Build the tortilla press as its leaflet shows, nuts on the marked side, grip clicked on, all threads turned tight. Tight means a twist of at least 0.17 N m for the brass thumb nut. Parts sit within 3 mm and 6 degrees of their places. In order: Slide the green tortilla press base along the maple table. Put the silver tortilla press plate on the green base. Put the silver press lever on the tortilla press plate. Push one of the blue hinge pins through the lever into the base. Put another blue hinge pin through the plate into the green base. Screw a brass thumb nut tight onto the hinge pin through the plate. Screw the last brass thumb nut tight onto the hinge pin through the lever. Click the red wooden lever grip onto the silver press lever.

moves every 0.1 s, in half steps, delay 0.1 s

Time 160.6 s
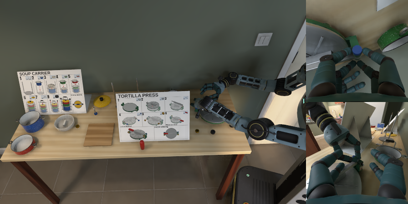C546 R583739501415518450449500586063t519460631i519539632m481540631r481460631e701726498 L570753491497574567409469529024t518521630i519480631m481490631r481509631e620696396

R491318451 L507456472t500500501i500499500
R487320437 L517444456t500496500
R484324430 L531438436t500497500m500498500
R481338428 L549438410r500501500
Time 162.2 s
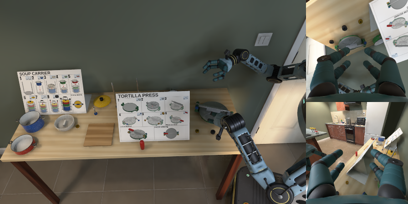C546 R577683482415518450449500586063t519460631i519539632m481540631r481460631e689713512 L579715425496574568409469528032t518524631i519476631m481476631r481524631e620714334

L449466452
L469480475
R504498499 L483488487
hold
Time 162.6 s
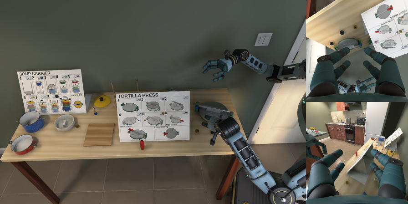C546 R577683482415518450449500586063t519460631i519539632m481540631r481460631e689713512 L570709415497574568409469529032t518524631i519476631m481476631r481524631e617709331

hold
hold
hold
L502500500
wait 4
L502500502
hold
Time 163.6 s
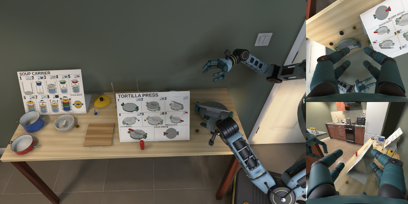C546 R577683482415518450449500586063t519460631i519539632m481540631r481460631e689713512 L569709414497574568409469529032t518524631i519476631m481476631r481524631e617708331

L502500502
hold
hold
B500502497
B499509488
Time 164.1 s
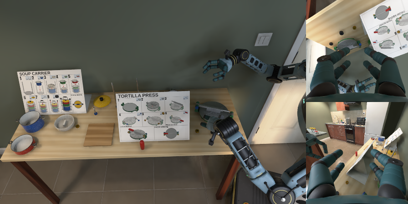C546 R577683482415518450449500586063t519460631i519539632m481540631r481460631e689713512 L569709415497574568409469529032t518524631i519476631m481476631r481524631e617709331

B497518474
B496528460
B496537449
B495545439
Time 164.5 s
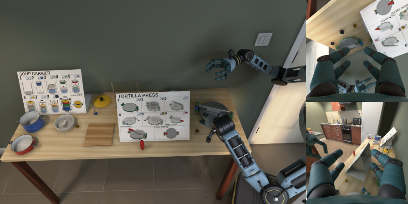C546 R582683484411518457457500590063t519460631i519539632m481540631r481460631e695713506 L569709418502574567412469537032t518524631i519476631m481476631r481524631e611709330

B495551430
B495554424
B495556421
B495557422
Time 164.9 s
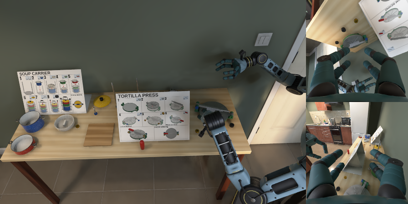C546 R595683486404518476476500597063t519460631i519539632m481540631r481460631e709713486 L568709424516574566421469554032t518524631i519476631m481476631r481524631e593708330

B495555424
B495551429
B495546436
B496539446
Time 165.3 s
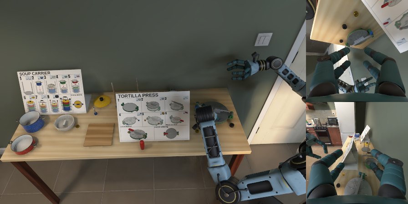C546 R608683485402518497497500600063t519460631i519539632m481540631r481460631e721713460 L569709430530574561435469569032t518524631i519476631m481476631r481524631e573708334

B497530457
B497521470
B498511484
B500504495
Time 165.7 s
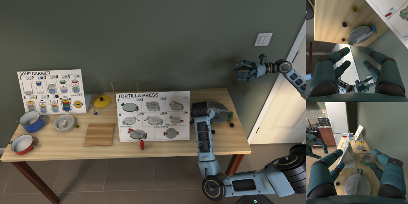C546 R615683484402518508509500600063t519460631i519539632m481540631r481460631e725713444 L570709434537574557443469576032t518524631i519476631m481476631r481524631e561708338

B501504499
B502507498
B504512496
B506516494
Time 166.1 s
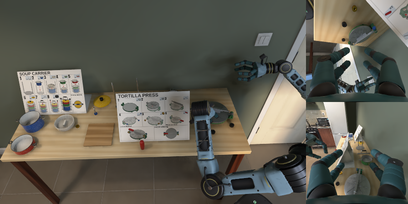C546 R615683484402518509509500600063t519460631i519539632m481540631r481460631e724713442 L569709434537574557444469577032t518524631i519476631m481476631r481524631e559709338

B507521493
B508524491
B509528490
B510532488
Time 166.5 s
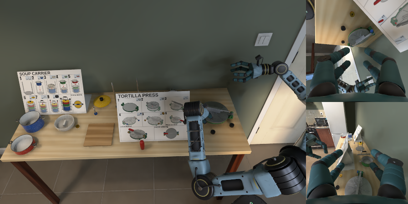C546 R609683482402518511512500599063t519460631i519539632m481540631r481460631e717713439 L562709434538574556445469578032t518524631i519476631m481476631r481524631e551709338

B511535487
B513539485
B514542484
B516546483
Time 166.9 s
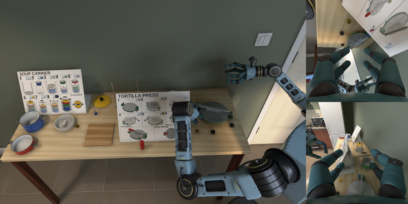C546 R599683480403518515516500599063t519460631i519539632m481540631r481460631e706713433 L550709433540574554449469580032t518524631i519476631m481476631r481524631e536709338

B517549482
B518552480
B518554479
B519557479
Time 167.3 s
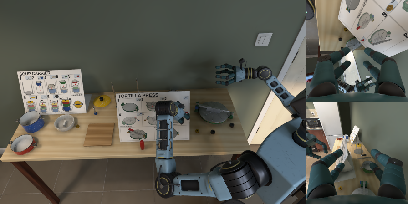C546 R585683478404518521521500598063t519460631i519539632m481540631r481460631e690713425 L534709434543574552453469583032t518524631i519476631m481476631r481524631e515708340

B520560478
B522563477
B522565475
B523566475
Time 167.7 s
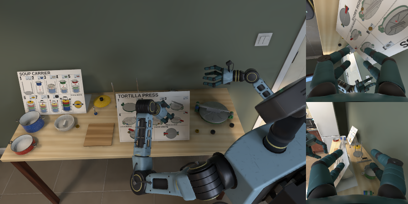C546 R568683476405518527527500596063t519460631i519539632m481540631r481460631e670713417 L514709435546574549458469586032t518524631i519476631m481476631r481524631e490708343

B524568474
B524570474
B524571473
B525572473
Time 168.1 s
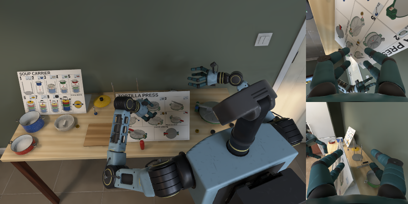C546 R549683476408518534534500594063t519460631i519539632m481540631r481460631e646713409 L492709439550574545465469589032t518524631i519476631m481476631r481524631e461708349

B526574472
B526575472
B526575472
B526574472
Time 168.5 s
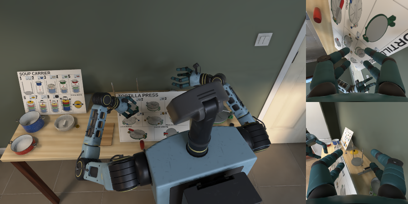C546 R528683477411518541542500591063t519460631i519539632m481540631r481460631e620713403 L468709445554574541472469591032t518524631i519476631m481476631r481524631e430708357

B526575472
B526575472
B526575472
B525574472
